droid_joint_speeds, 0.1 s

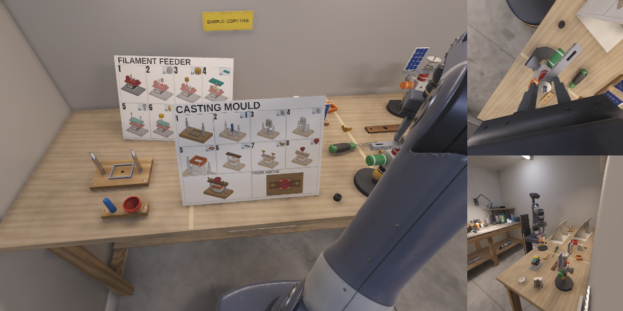R joints 44 30 62 0 87 -11, 415 -343 1106, 1 -1 -100, 54 84 0, 35. Torso joints 484. Base. Head -5 47. Camera 20 145 1510, 68 -6 -73, -9 -100 0

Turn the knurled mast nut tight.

[0.00, 0.00, 0.01, 0.00, 0.00, -0.02, 0.86, 0.000, 0.000, 0.000, 0.00, 0.00, 0.00]
